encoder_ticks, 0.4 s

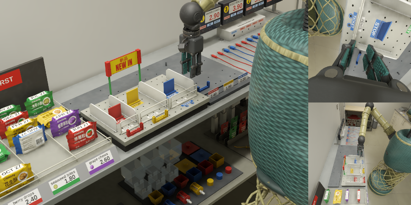R joints 131 29 50 127 -68 -57 -9, 552 -49 105, -1 1 -100, 100 -4 -1, 32. Torso joints 613. Camera -570 1155 975, 64 -57 -52, -68 -73 -4
3538,2379,2621,3491,1280,1396,1942,32,613

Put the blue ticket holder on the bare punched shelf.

3515,2450,2545,3500,1199,1412,1897,32,614
